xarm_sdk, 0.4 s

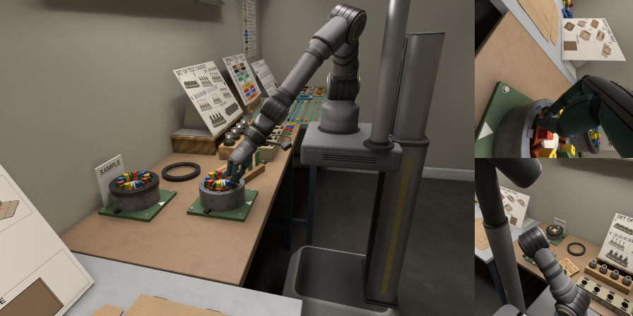R 323 438 912, 31 -5 -95, 43 90 9, 0, tips 13 31 104, 14 42 105, 6 37 53. Base. Camera 76 1114 1274, 30 -87 -38, -95 -31 -5
arm.set_servo_cartesian([323.0, 437.7, 912.2, 174.5, 17.2, 152.9])
arm.set_gripper_position(0)
arm.move_thumb(12.7, 31.3, 104.2)
arm.move_index(14.1, 42.2, 105.0)
arm.move_middle(5.5, 37.3, 53.0)
base.move(0.0, 0.0, 0.0)

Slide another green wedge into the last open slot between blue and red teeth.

arm.set_servo_cartesian([322.5, 437.6, 908.9, 174.5, 17.2, 153.0])
arm.move_thumb(13.8, 39.9, 101.4)
arm.move_index(15.1, 35.2, 102.4)
arm.move_middle(5.6, 37.3, 52.9)
base.move(0.0, -0.1, 0.0)
